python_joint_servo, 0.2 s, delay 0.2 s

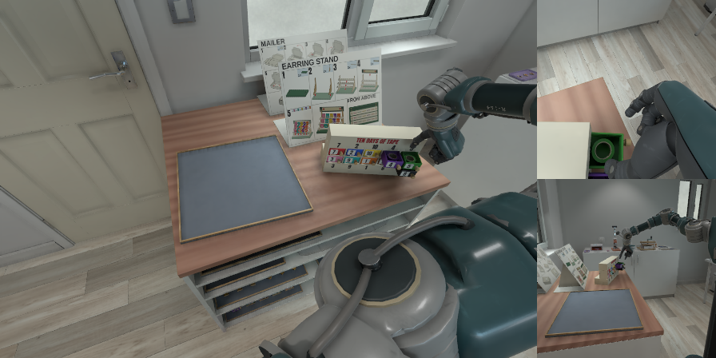R joints 59 126 -89 91 -101 71 -32, 85 -748 971, 31 -27 -91, -94 -22 -26, 40, tips 15 9 124, 15 85 126, 6 44 74, -10 40 66, -21 39 60. Torso joints 701. Base. Head -50 48. Camera 100 -67 1421, 43 -51 -74, -77 -64 0
arm.servo_j([1.025, 2.198, -1.547, 1.584, -1.765, 1.231, -0.562])
arm.gripper.move(0.040)
arm.move_thumb(0.015, 0.009, 0.124)
arm.move_index(0.015, 0.085, 0.126)
arm.move_middle(0.006, 0.044, 0.074)
arm.move_ring(-0.010, 0.040, 0.066)
arm.move_little(-0.021, 0.039, 0.060)
torso.move(0.701)
base.move(0.000, 0.000, 0.000)
head.move(-0.872, 0.833)

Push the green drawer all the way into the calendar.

arm.servo_j([1.017, 2.152, -1.466, 1.464, -1.618, 1.387, -0.479])
arm.gripper.move(0.048)
arm.move_thumb(0.015, 0.004, 0.124)
arm.move_index(0.015, 0.090, 0.126)
